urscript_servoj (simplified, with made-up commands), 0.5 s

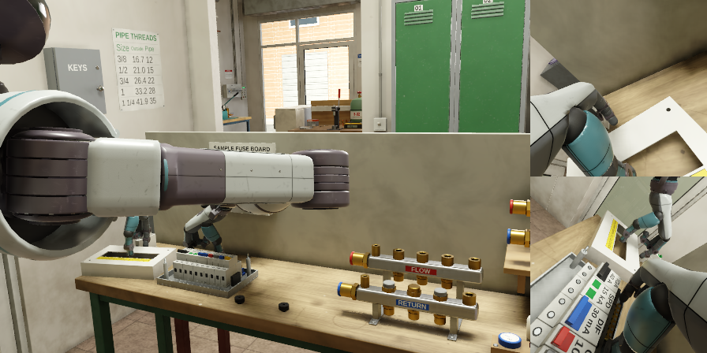R joints 100 32 -96 92 95 -43 -40, 727 49 927, 18 1 -98, -1 100 1, 49, tips 23 11 153, 22 105 155, 9 54 93. L joints 107 60 -106 113 44 -64 81, 706 299 930, -3 -1 -100, -97 -24 3, 51, tips 21 -9 154, 21 -106 155, 9 -54 93. Torso joints 503. Base. Camera -388 -790 1421, 86 48 -19, 48 -88 -5
right: servoj([1.7448, 0.5512, -1.6695, 1.6013, 1.6653, -0.7481, -0.6947])
right: rq_move(151)
right: set_thumb([0.023, 0.011, 0.153])
right: set_index([0.022, 0.105, 0.155])
right: set_middle([0.009, 0.054, 0.093])
left: servoj([1.8637, 1.0551, -1.8490, 1.9635, 0.7764, -1.1100, 1.4204])
left: rq_move(147)
left: set_thumb([0.021, -0.009, 0.154])
left: set_index([0.021, -0.106, 0.155])
left: set_middle([0.009, -0.054, 0.093])
set_torso([0.503])
set_base([0.000, 0.000, 0.0000])

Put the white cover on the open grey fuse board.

right: servoj([1.8438, 0.5569, -1.6661, 1.6641, 1.6258, -0.7883, -0.4437])
right: rq_move(144)
right: set_thumb([0.022, 0.008, 0.153])
right: set_index([0.022, 0.106, 0.155])
left: servoj([1.9039, 1.2665, -1.8391, 2.0629, 0.8263, -0.9822, 1.3598])
left: set_thumb([0.021, -0.010, 0.154])
set_base([0.000, 0.000, -0.0007])
